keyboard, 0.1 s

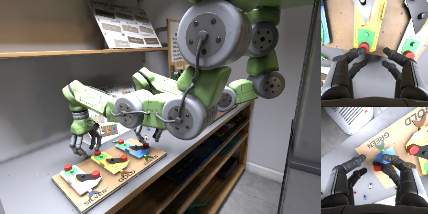R -69 349 687, 0 100 0, -95 0 -33, 38, tips 19 -27 147, 18 27 147, -18 27 146, -18 -27 146. L -329 378 664, 0 100 0, -52 0 -85, 39, tips 18 28 147, 18 -27 147, -18 -27 146, -18 27 147. Base. Camera 439, -2 29 96, 100 6 0

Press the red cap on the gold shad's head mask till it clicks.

L> f3
